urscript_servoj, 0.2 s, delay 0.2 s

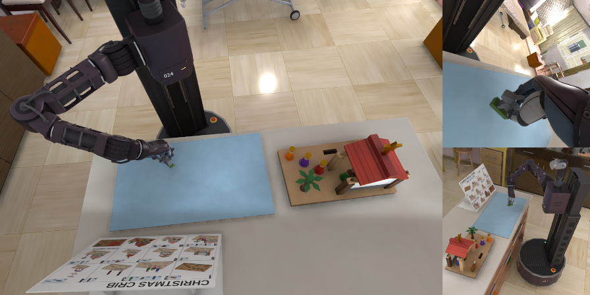R joints 107 72 -119 121 121 -51 -80, 378 -179 833, 24 7 -97, -30 95 0, 11, tips 12 26 104, 21 49 105, 5 50 105, -8 35 48, -18 34 44. Torso joints 536. Base. Camera 838 -139 1597, -45 17 -87, 48 88 -7
servoj([1.8713, 1.2621, -2.0710, 2.1175, 2.1115, -0.8824, -1.3950])
rq_move(221)
set_thumb([0.012, 0.026, 0.104])
set_index([0.021, 0.049, 0.105])
set_middle([0.005, 0.050, 0.105])
set_ring([-0.008, 0.035, 0.048])
set_little([-0.018, 0.034, 0.044])
set_torso([0.536])
set_base([0.000, 0.000, 0.0000])

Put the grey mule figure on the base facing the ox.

servoj([1.8727, 1.2562, -2.0711, 2.1201, 2.1075, -0.8793, -1.3855])
rq_move(255)
set_thumb([0.015, 0.047, 0.096])
set_index([0.018, 0.039, 0.101])
set_middle([0.005, 0.042, 0.101])
set_ring([-0.008, 0.035, 0.047])
set_base([0.002, 0.008, -0.0073])
